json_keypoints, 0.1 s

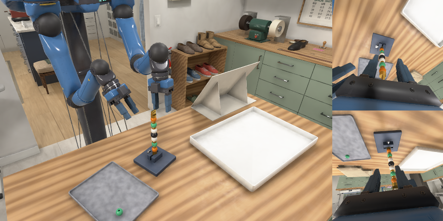R 552 -160 233, 62 13 -77, -20 98 1, 42. L 645 -70 258, 15 -9 -99, 98 16 13, 50. Base. Camera 1186 -654 730, -57 64 -52, 75 67 0
{"right": {"points": [477.6, -176.1, 325.3, 558.3, -190.7, 232.3, 545.8, -129.6, 232.7]}, "left": {"points": [627.1, -59.4, 376.4, 679.0, -64.3, 262.7, 610.2, -75.8, 253.6]}, "base": [0.0, 0.0, 0.000]}

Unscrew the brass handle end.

{"right": {"points": [474.8, -168.0, 327.5, 561.3, -180.4, 239.6, 547.7, -119.6, 239.7]}, "left": {"points": [633.1, -68.7, 384.3, 684.3, -76.6, 270.5, 614.7, -80.0, 261.1]}, "base": [0.1, 0.1, 0.000]}
